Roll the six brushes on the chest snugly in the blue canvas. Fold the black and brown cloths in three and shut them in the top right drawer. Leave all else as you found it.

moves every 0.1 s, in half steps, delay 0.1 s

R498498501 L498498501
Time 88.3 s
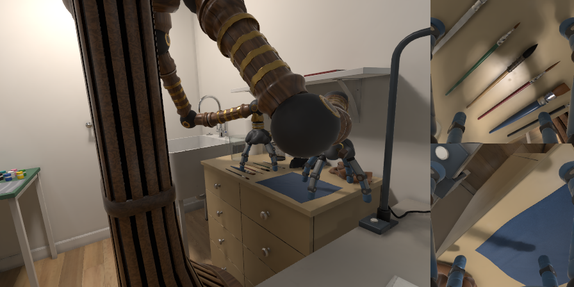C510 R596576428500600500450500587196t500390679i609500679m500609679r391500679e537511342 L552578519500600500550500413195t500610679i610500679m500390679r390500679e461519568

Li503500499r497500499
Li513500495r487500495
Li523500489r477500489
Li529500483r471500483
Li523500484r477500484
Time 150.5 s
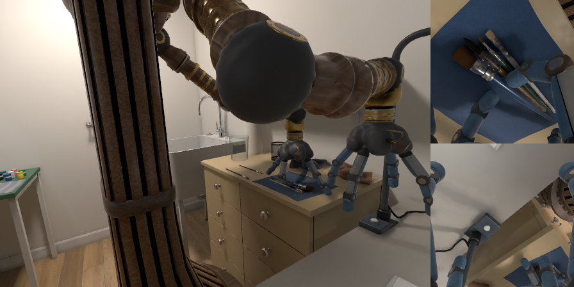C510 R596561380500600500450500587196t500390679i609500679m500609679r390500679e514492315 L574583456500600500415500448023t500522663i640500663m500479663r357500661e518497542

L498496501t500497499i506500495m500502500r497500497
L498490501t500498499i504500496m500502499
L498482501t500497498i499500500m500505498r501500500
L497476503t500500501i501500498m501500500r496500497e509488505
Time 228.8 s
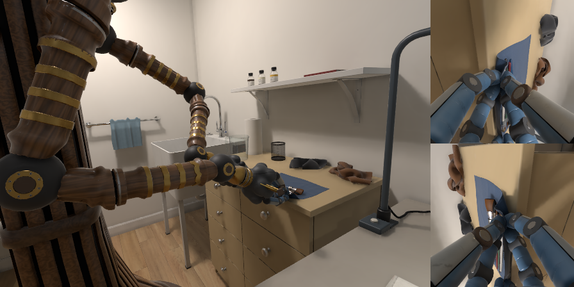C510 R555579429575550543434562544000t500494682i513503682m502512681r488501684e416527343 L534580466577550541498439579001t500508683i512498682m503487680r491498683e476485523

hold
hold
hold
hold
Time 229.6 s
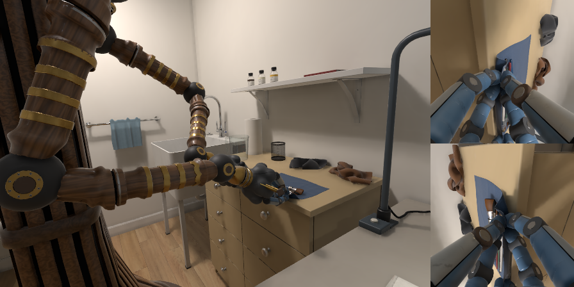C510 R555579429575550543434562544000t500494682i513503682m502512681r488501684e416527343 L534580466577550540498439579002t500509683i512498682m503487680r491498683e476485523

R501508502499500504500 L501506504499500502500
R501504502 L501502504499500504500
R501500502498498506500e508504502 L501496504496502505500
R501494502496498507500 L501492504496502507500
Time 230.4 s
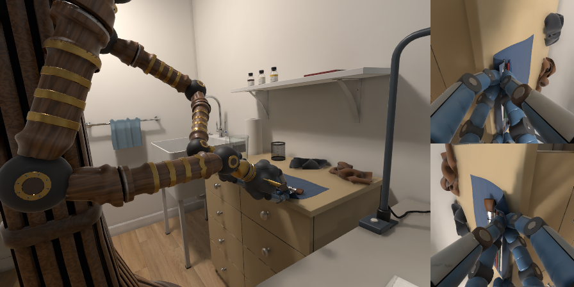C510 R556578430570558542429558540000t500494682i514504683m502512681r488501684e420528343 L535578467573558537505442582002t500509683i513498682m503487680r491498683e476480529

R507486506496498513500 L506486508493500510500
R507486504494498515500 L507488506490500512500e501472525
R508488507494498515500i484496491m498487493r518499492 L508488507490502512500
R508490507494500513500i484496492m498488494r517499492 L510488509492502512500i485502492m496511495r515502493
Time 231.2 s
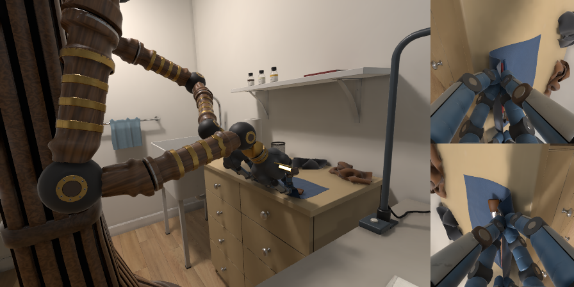C510 R560573432555575538417544533000t500494682i514503683m502512681r488501685e433533352 L539573470561575526516456588004t500509683i513497682m503486680r492498683e475470539

R510494507492500514500t500511495i483497491m498486493r519499491 L510492507492502514500
R510492509492498512500i484496491m498487493 L510492509492502514500m497511494r515502493
R510492509494500513500 L512492510492500512500
R510492507494500515500t500510495i484497492m498488494r518499492 L512492508492500512500m497510495r515501493
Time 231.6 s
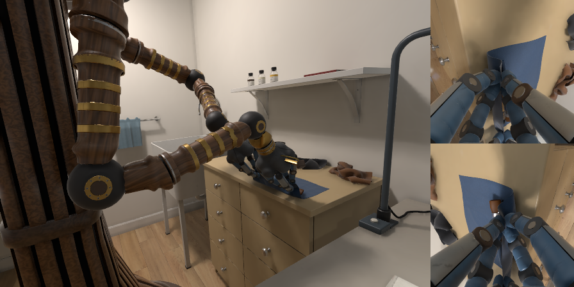C510 R562572433548581534413538531000t500494682i514503683m502512681r488501685e440536360 L541572471554581522520462590003t500509683i513497682m503486680r491499683e475466543

R512494508492500514500 L510496507492500514500
R512498508492500514500t500511495i483497491m498487493r519499491 L512496508492500514500
R514498508492500514500t500510495i484497492m498488494r517499492 L512498510492500512500
R514496508492500512500t500511495i484497491m498487493r518499492 L514498510492500512500
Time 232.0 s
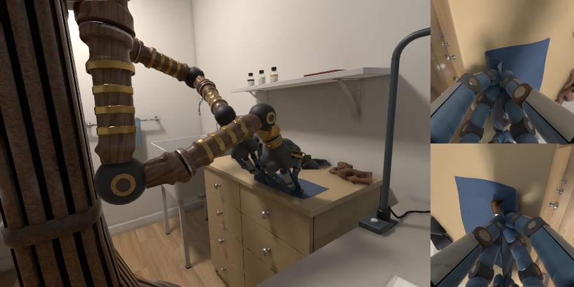C510 R565572435537588529409529529000t500494682i514503683m502512681r488501684e449538369 L544572473544588517524471593004t500509683i513497682m503486680r491498683e475463546

R512498508494500513500 L514498510492500512500e505480506
R512498508494500513500i484497492m498488494 L512496508492500512500m497511495r515502493
R512498508493500510500 L510498507493500510500m497510495
R510496507493500508500 L510498507495500509500
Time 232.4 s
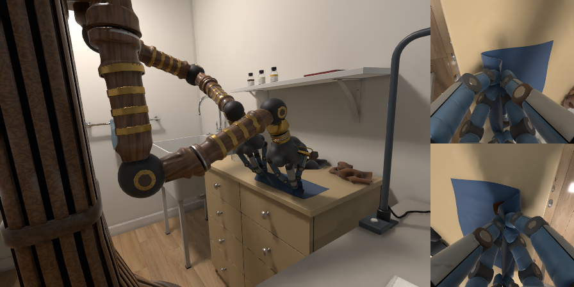C510 R568572436530592526407523528000t500494682i514503683m502512681r488501685e457538377 L547572474537592512526477594004t500509683i513497682m503486680r491499683e475459547

R507498506495500509500 L508498507496500507500
R505498504496500507500 L505498504496500507500
R505498504496500505500 L505498506496500505500
R503498503498500506500 L503498503497500503500
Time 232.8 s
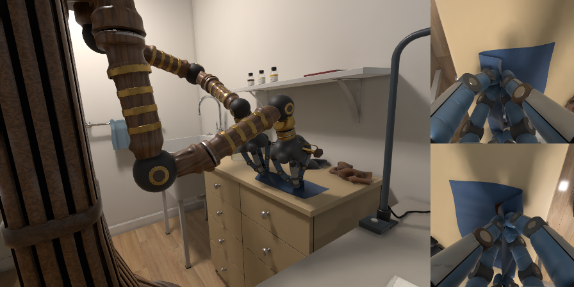C510 R570572437525594522405518527000t500493682i514503683m502512681r488501685e461537382 L548572475531594509527482595004t500509683i513497682m503486680r491499683e476458547

R501498502
hold
hold
hold
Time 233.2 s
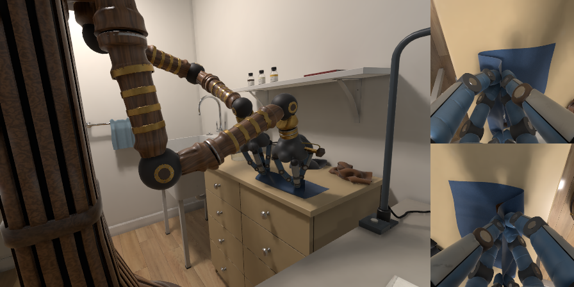C510 R570572438523595522405516527000t500493682i514503683m502512681r488501685e462537384 L549572476530595508527483595004t500509683i513497682m503486680r491499683e476458547

hold
hold
R498500499
hold
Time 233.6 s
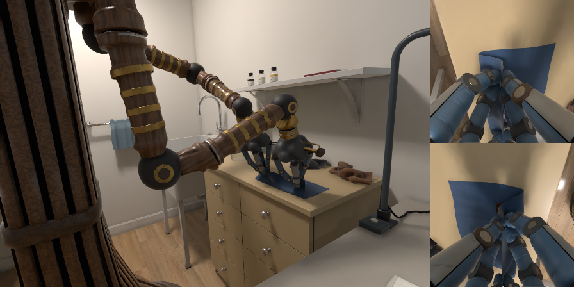C510 R570572438523595522405516527000t500493682i514503683m502512681r488501685e462537383 L549572476530595508527483595004t500509683i513497682m503486680r491499683e476458547

hold
hold
hold
hold
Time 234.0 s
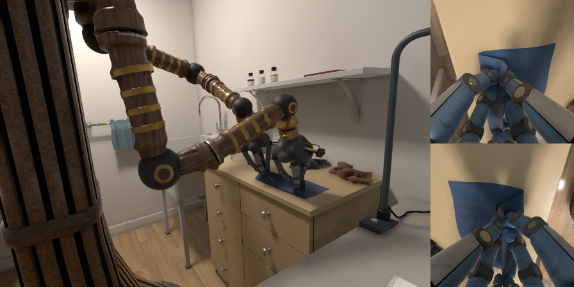C510 R570572438523595522405516527000t500493682i514503683m502512681r488501685e462537383 L549572476531595508527483595004t500509683i513497682m503486680r491499683e476458547

hold
hold
hold
hold
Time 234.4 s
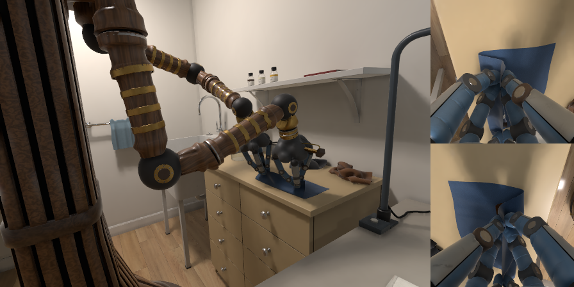C510 R570572438523595522405516527000t500493682i514503683m502512681r488501685e462537383 L549572476530595508527483595004t500509683i513497682m503486680r491499683e476458547

hold
hold
hold
hold
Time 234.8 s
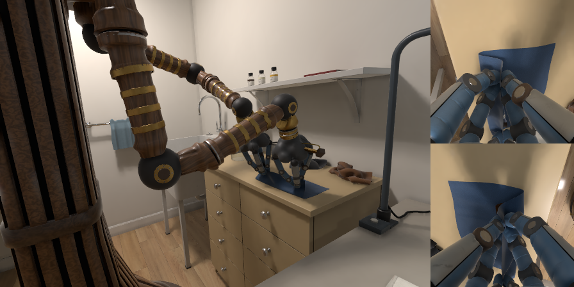C510 R570572438523595522405516527000t500493682i514503683m502512681r488501685e462537383 L549572476531595508527483595004t500509683i513497682m503486680r491499683e476458547

hold
hold
hold
hold
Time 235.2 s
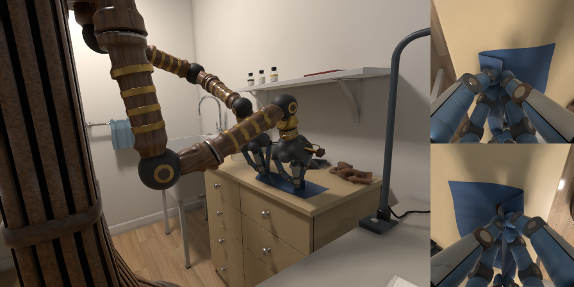C510 R570572438523595522405516527000t500493682i514503683m502512681r488501685e462537383 L549572476530595508527483595004t500509683i513497682m503486680r491499683e476458547

hold
hold
hold
hold
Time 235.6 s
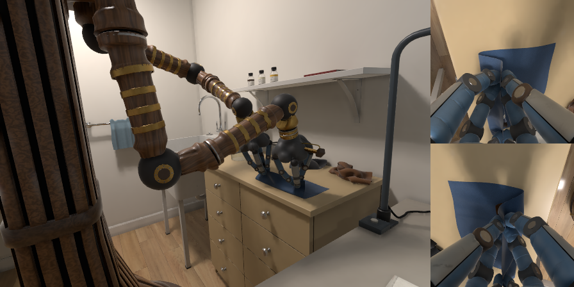C510 R570572438523595522405516527000t500493682i514503683m502512681r488501685e462537383 L549572476531595508527483595004t500509683i513497682m503486680r491499683e476458547

hold
hold
hold
hold
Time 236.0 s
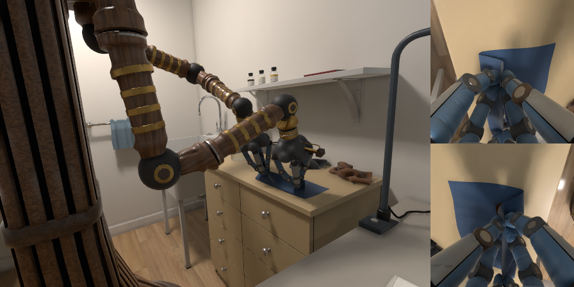C510 R570572438523595522405516527000t500493682i514503683m502512681r488501685e462537383 L549572476531595508527483595004t500509683i513497682m503486680r491499683e476458547

hold
hold
hold
hold
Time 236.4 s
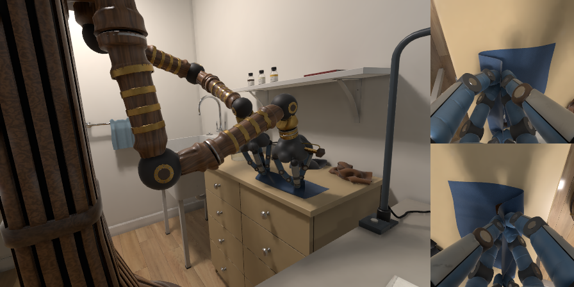C510 R570572438523595522405516527000t500493682i514503683m502512681r488501685e462537383 L549572476530595508527483595004t500509683i513497682m503486680r491499683e476458547

hold
hold
hold
hold
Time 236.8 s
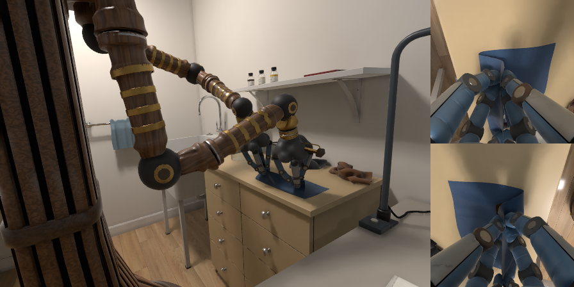C510 R570572438523595522405516527000t500493682i514503683m502512681r488501685e462537383 L549572476530595508527483595004t500509683i513497682m503486680r491499683e476458547

hold
hold
hold
hold
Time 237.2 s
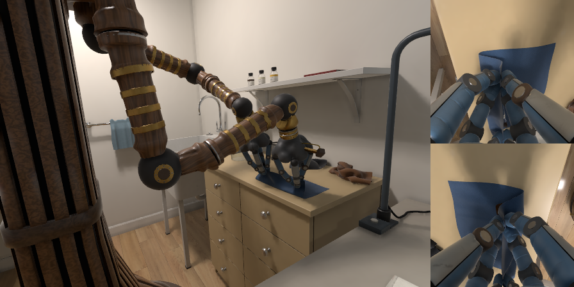C510 R570572438523595522405516527000t500493682i514503683m502512681r488501685e462537383 L549572476531595508527483595004t500509683i513497682m503486680r491499683e476458547

hold
hold
hold
hold
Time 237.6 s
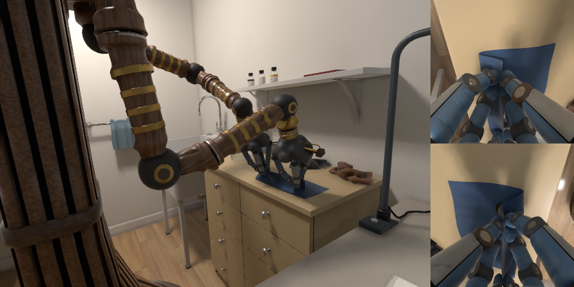C510 R570572438523595522405516527000t500493682i514503683m502512681r488501685e462537383 L549572476530595508527483595004t500509683i513497682m503486680r491499683e476458547

hold
hold
hold
hold
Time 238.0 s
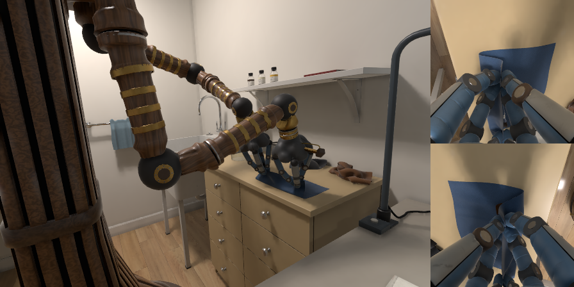C510 R570572438523595522405516527000t500494682i514503683m502512681r488501685e462537383 L549572476530595508527483595004t500509683i513497682m503486680r491499683e476458547

hold
hold
Rm498488493
hold
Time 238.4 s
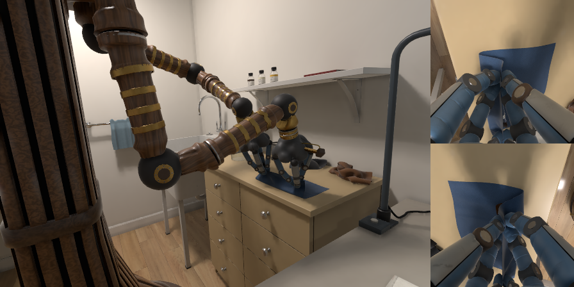C510 R570572438523595522405516527000t500494682i514503683m502512681r488501685e462537383 L549572476531595508527483595004t500509683i513497682m503486680r491499683e476458547

hold
hold
hold
R500498500 L499498502499500502500
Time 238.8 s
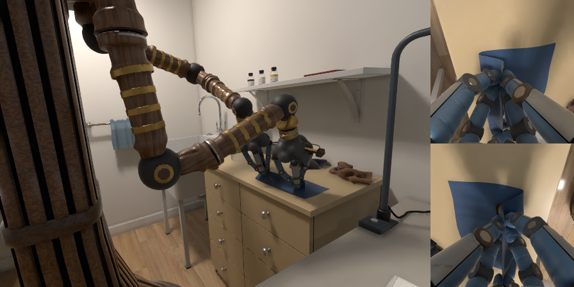C510 R570572438523595522405516527000t500494682i514503683m502512681r488501685e462537383 L549572476531595508527483595004t500509683i513497682m503486680r491499683e476458547

R501498502498502501500 L503500503497500503500
R503498503496502505500 L505500504497500503500
R507498506498500508500 L505500506496500505500
R509498505498500508500 L507498506496500507500
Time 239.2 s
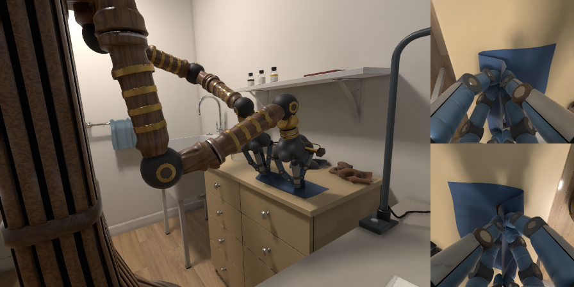C510 R571572438520596520405514527000t500494682i514503683m502512681r488501685e465537386 L550572476527596506528486595004t500509683i513497682m503486680r491499683e476458547

R509500505496500507500 L508500507495500509500
R510500507496500507500 L508500507493500508500
R508500507495500509500 L508500507493500508500
R508500507495500509500 L510500507494500507500
